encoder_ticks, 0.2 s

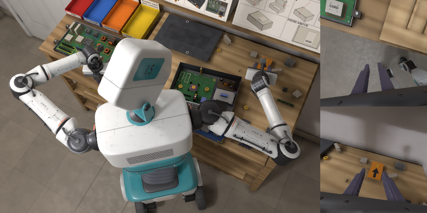R joints 109 132 -118 130 -142 46 45, 344 -591 100, 68 -38 -62, -49 -87 -1, 52. L joints 111 40 -114 111 -77 76 51, 421 170 108, 0 0 -100, -25 -97 0, 26. Torso joints 378. Base. Camera -433 -78 1448, 45 1 -89, -18 -98 -10
3286,3554,703,3532,430,2569,2565,52,3316,2506,755,3308,1166,2911,2627,26,378,0,0,2048

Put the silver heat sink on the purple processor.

3342,3515,676,3493,368,2651,2663,52,3316,2506,755,3308,1166,2911,2627,26,378,0,0,2048
